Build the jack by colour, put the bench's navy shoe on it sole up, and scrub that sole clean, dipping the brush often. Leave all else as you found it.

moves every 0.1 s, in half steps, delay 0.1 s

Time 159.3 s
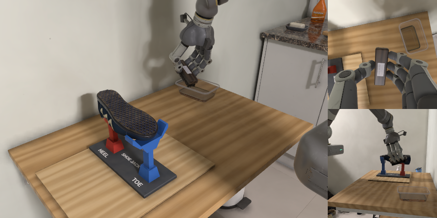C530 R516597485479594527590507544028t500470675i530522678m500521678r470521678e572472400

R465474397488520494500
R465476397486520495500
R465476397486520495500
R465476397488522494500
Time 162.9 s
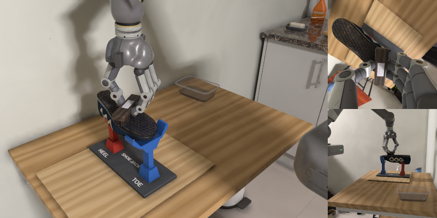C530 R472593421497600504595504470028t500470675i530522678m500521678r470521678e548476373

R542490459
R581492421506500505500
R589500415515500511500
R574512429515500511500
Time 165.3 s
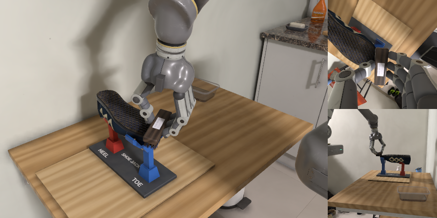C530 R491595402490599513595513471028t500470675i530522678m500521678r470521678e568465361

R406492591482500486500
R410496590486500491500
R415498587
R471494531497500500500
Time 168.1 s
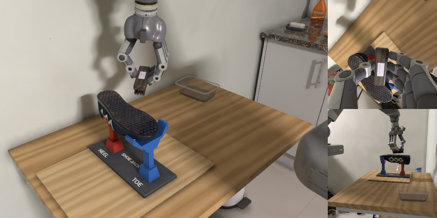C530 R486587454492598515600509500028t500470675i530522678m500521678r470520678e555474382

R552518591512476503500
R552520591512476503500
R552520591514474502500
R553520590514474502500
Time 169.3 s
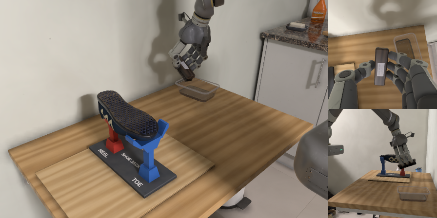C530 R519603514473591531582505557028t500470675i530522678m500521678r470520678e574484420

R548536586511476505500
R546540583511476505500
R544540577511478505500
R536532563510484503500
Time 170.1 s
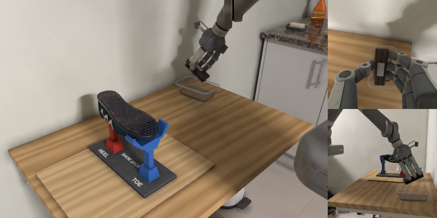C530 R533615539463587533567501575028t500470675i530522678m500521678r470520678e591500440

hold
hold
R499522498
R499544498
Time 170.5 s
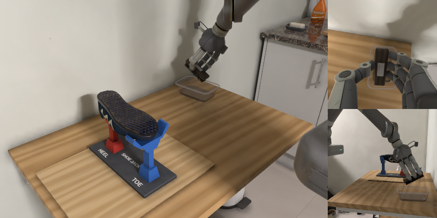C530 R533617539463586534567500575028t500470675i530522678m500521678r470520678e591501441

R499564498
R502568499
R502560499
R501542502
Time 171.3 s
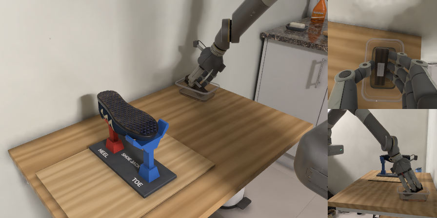C530 R533634538462586534567500575028t500470675i530522678m500521678r470520678e592510447

R500472500
R500444497
R497418485497502500500
R489412468494506499500
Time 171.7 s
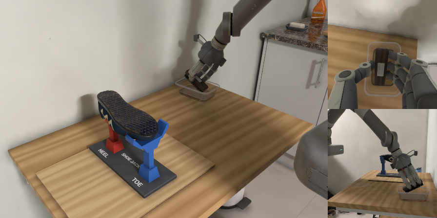C530 R533623537463587533567500574028t500470675i530522678m500521678r470520678e591503442

R478422442493512498500
R470442415489518495500
R466452403489520495500
R465458402489520495500
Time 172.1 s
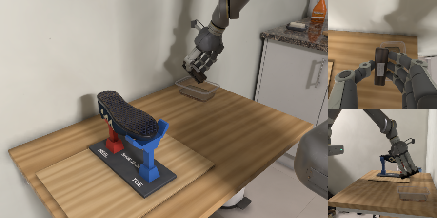C530 R527609521468589532575503566028t500470675i530522678m500521678r470520678e582487427

R467462400489520495500
R466466399486520495500
R466468399486520495500e465462424
R464470400488520494500e470466425
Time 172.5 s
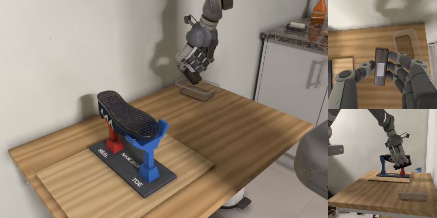C530 R520601499475592529584506553028t500470675i530522678m500521678r470520678e574476410

R465470397488520494500e472470424
R463472396488520497500
R465474397488522497500
R466474399488522494500
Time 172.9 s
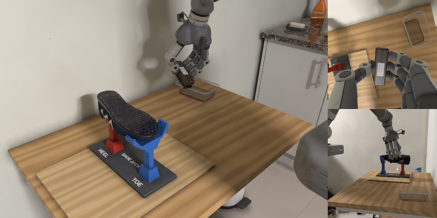C530 R513595477482595525592508539028t500470675i530522678m500521678r470520678e569470394

R465474397488520494500
R465476397488520494500
R465476397488522494500
R465478397488522497500
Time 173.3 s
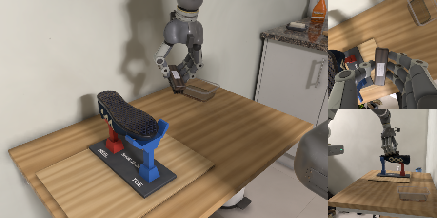C530 R505589454489597519597507523028t500470675i530522678m500521678r470520678e569467381

R465478397488520497500
R465480397488520494500
R465480397488520494500
R465482397488520497500
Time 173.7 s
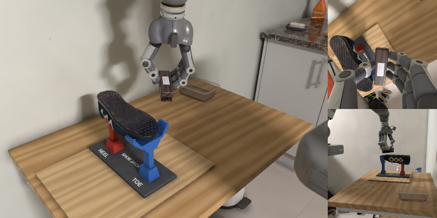C530 R497585432494599512600505507028t500470675i530522678m500521678r470520678e570465373

R465486397488522497500
R465490397488522497500
R464494400488520497500
R468496405489518495500
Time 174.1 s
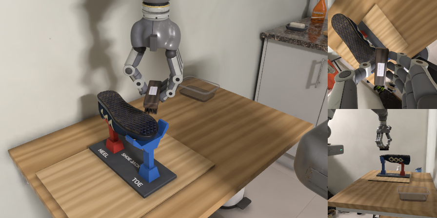C530 R490582409498600505599503490028t500470675i530522678m500521678r470520678e569465368

R476498423490514497500
R482500444493510498500
R492500471494506499500
R497500492
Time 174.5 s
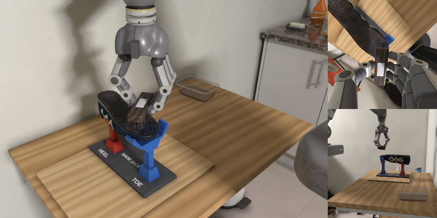C530 R486582396500600500598500481028t500470675i530522678m500521678r470520678e567465365

hold
R501500502500500500500
hold
hold
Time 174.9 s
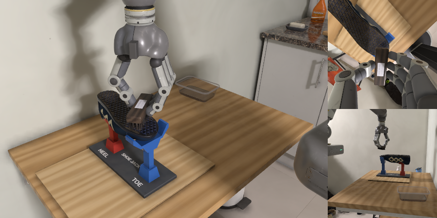C530 R486582396500600500598500481028t500470675i530522678m500521678r470520678e567465365

R518510501505506504500
R538522502511510509500
R550532501514512512500
R548540502514514512500
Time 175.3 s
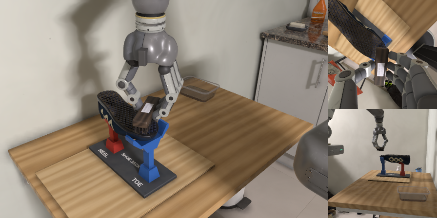C530 R492587396495600506597507475028t500470675i530522678m500521678r470520678e573463364

R533548501511510509500
R514548499508506504500
R506534501
R495514506
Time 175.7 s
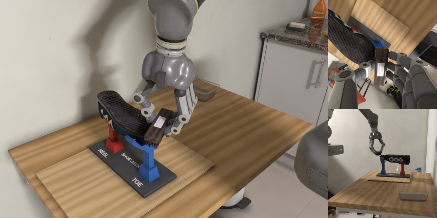C530 R497596397491599513595513470028t500470675i530522677m500521678r470520678e573463362

R466498532
R432488562496500498500
R410488583490500493500
R407492590485500489500
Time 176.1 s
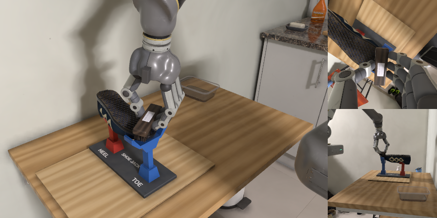C530 R485594408494599510595509470028t500470675i530522678m500521678r470521678e562468367

R413496588487500492500
R427498573
R488492511498500501500
R554488445
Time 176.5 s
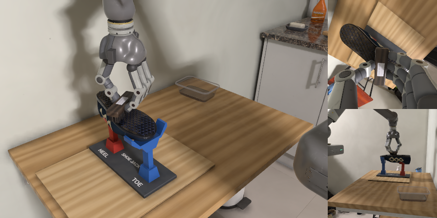C530 R472593420498600503595502469028t500470675i530522677m500521678r470520678e549476374

R586492415508498507500
R587504416515500511500
R569514435514500509500
R547514456508500504500
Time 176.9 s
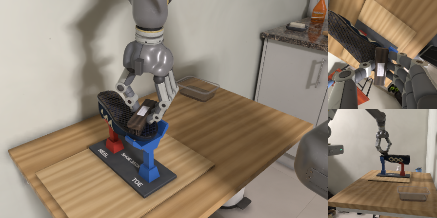C530 R490593403491599511595512470028t500470675i530522677m500521678r470520678e568465364

R535514470
R530514470
R531514468502500499500
R528512474e511496477
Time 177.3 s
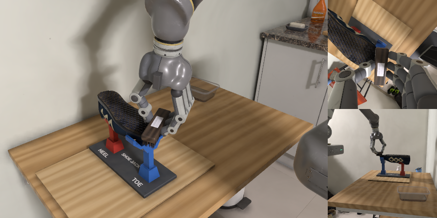C530 R497596396490599513595513470028t500470675i530522677m500521678r470520678e573463362

R486502515e477508482
R435488560
R409484589491500494500
R405486594482500489500
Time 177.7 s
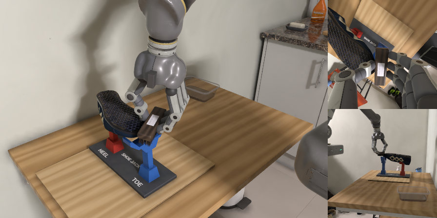C530 R487594405493599511595510471028t500470675i530522677m500522678r470521678e563467362

R405492597486500491500
R403494598t500523491m500485495r500480494
R451492548500504503500
R526486471498506501500
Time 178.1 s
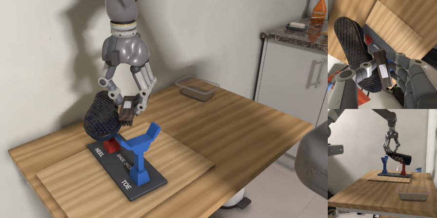C530 R472594420499600503596501472030t500472675i530518676m500525679r470532680e547477371

R576486425506504508500
R588500414515502514500t500523491i500489497r500483495
R587516416515502511500
R589530415512502506500
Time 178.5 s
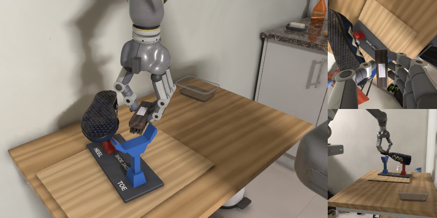C530 R490593403492599511595511471028t500472675i530520677m500523679r470526679e566465361

R557526446
R485502516
R424486573495500496500i500487495m500485495r500486496
R406488591486500488500
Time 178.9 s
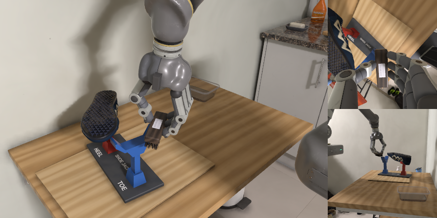C530 R489595403491599512595512470028t500472675i530520677m500523679r470526679e565466361

R409490589483500487500
R412492589488500494500
R437492566
R500488500498500501500
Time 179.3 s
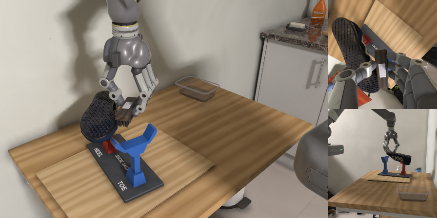C530 R472593421499600503596502471029t500472675i530518676m500524679r470531680e546478370

R557486439i500491497r500478494
R586496410511502509500t500510497i500497501m500491498r500483496
R591508414519502513500t500506499i500497501m500492499r500488498
R567514439511500509500t500488508i500507505m500504503r500505503
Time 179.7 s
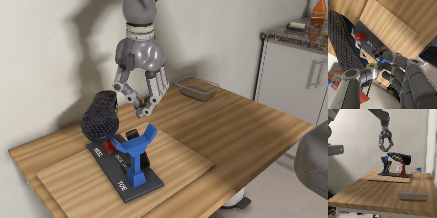C530 R487593405493599510595510470000t500492669i530508674m500510676r470506674e564467362

R528508474504500502500t500491507i500503504m500500502r500503504
Rt500494505i500501503m500498501r500502503
Rt500500502i500497501m500497501
Rt500503501i500495500m500496500r500497500
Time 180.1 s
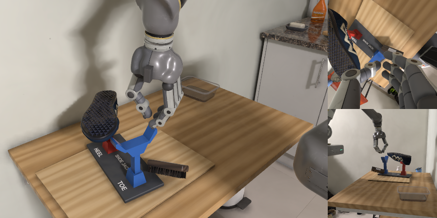C530 R491594402492599512595511471002t500484675i530510678m500510678r470509678e567465360

R500500500500500500500t500504501m500497500
R500500500t500504500
Rt500505500
Rt500508496i500495498m500495498r500496498
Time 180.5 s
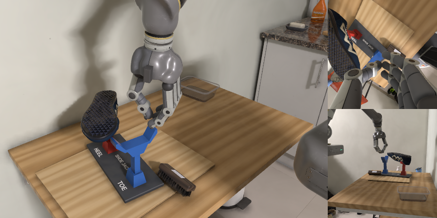C530 R491594402492599512595512471000t500488676i530507678m500508678r470507678e567465360

Rt500507497i500496499r500496499
Rt500502499i500499500m500497499r500499500
hold
hold
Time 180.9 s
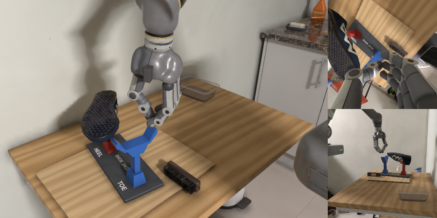C530 R491594402492599512595511471000t500489676i530504677m500509679r470504677e567465360

hold
R502484499t500500499i500503501m500499500r500502501
R502470499t500483502i500519503m500514502r500519503
R502462499t500465503i500539504m500533503r500539504
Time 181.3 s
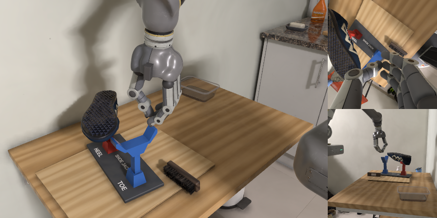C530 R491590402492599512595512470002t500486676i530510679m500511679r470509679e570464360

R499464498t500451501i500553500m500548500r500553500
R492468503500496500500m500536499
R487472509503494500500t500474497m500521497r500524496
R479480515503492500500i500509498m500512498r500509498
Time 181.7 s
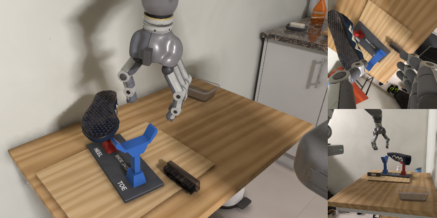C530 R490583403491599512595512473092t500441677i530560679m500556680r470560679e573463361

R474488519501490502500m500507498
R473496520501490502500
R471500521503490500500
R471502521503490500500
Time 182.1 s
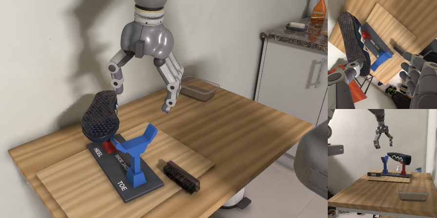C530 R483582407490599513597513480104t500435676i530563678m500563678r470563678e568464361

R471504521503488500500
R474504522503488500500
R473500520501490502500
R473502520502490503500
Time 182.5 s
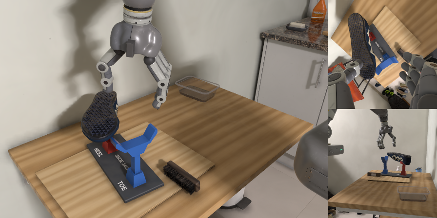C530 R477582412489598514599513489105t500435676i530563678m500563678r470563678e563467363

R472502523502490503500
R472502523503490500500
R471502521503490500500
R471502521501490502500
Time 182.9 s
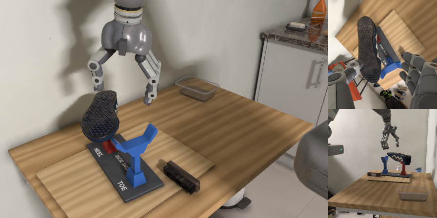C530 R471583417487598515599514497105t500435676i530563678m500563678r470563678e557470365

R471500521502490503500
R474502522504488502500
R473502520503488500500
R471502521501490502500
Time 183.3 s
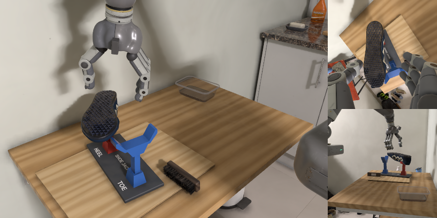C530 R464583421485598515599514506105t500435676i530563678m500563678r470563678e553473367

R472504523502490503500
R479512518501492502500
R484516512501494502500
R490512507
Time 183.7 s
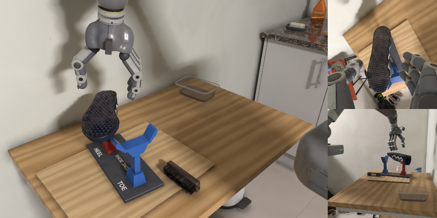C530 R459586425483597515598515512105t500435676i530563678m500563678r470563678e548476370

hold
hold
hold
R493508500501502492500
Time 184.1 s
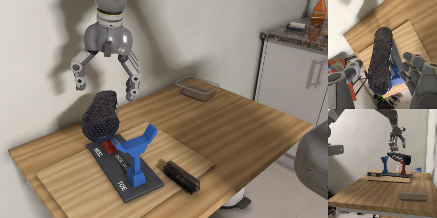C530 R459586426483597515598516512105t500435676i530563678m500563678r470563678e548476370

R486516501504504485500
R480524500505504479500
R482528499503504478500
R487542499504504482500
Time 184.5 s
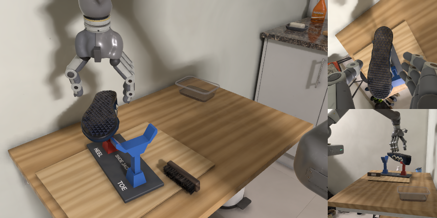C530 R456591426497598518600501510105t500435676i530563678m500563678r470563678e537485369

R489554498503504488500
R495552496502502493500
R500544497500500497500
R504532499
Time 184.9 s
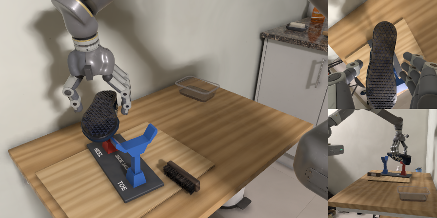C530 R454602425504598519600494508105t500435676i530563678m500563678r470563678e530492369

R503520500
R502508499
hold
hold
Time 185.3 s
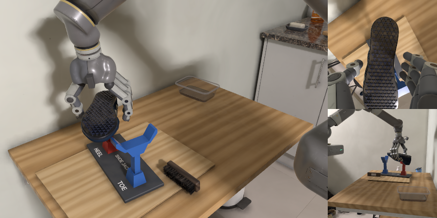C530 R455604425504598519600494508105t500435676i530563678m500563678r470563678e530493369

hold
R500500500t500508500i500497500m500495500r500496500
Ri500496500
Ri500496500m500495500r500495500
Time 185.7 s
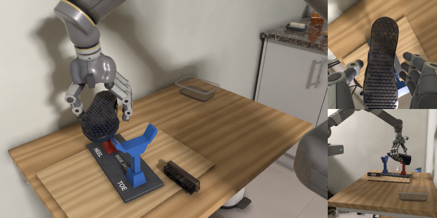C530 R455604425504598519600494508096t500440676i530561678m500560678r470560678e530493369

Rt500501500i500496500m500495500r500495500
Ri500496500m500495500r500495500
Rt500501500i500496500m500495500r500495500
Rt500502500i500495500m500495500r500495500
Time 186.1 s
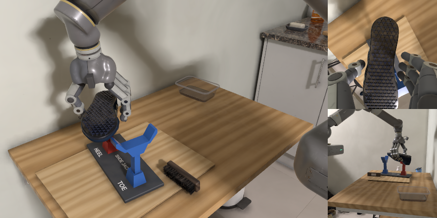C530 R455604425504598519600494508090t500441676i530557678m500554678r470555678e530493369

Rt500503500i500495500m500495500r500495500
Rt500503500i500495500m500495500r500495500
Rt500503500i500495500m500495500r500495500
Rt500505500i500495500m500495500r500495500
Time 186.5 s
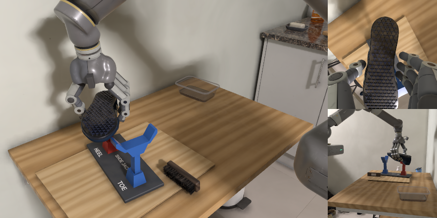C530 R455604425504598519600494508081t500444676i530551678m500548678r470549678e530493369

Ri500495500m500495500r500500499
Rt500505500i500495500m500495500r500501500
Rt500505500i500495500m500495500
Rt500499500i500495500m500495500
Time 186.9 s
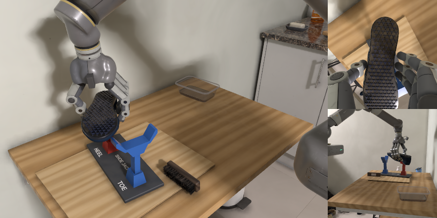C530 R455604425504598519600494508071t500448676i530545678m500543678r470550678e530493369

Rt500499500i500495500m500500501
Ri500495500
Ri500495500m500501500
Ri500494500
